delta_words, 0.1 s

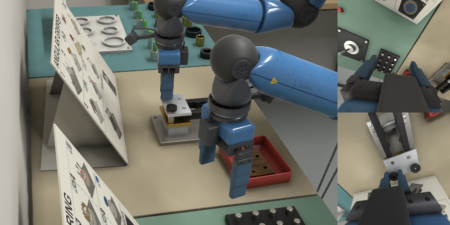R 19 672 1191, 0 100 0, 5 0 -100, 24. L 116 607 788, 0 100 0, -45 0 89, 94. Base. Camera 770, 2 52 85, 100 -4 0

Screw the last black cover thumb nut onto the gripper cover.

R down 4 close 24 L right 0 B500500500
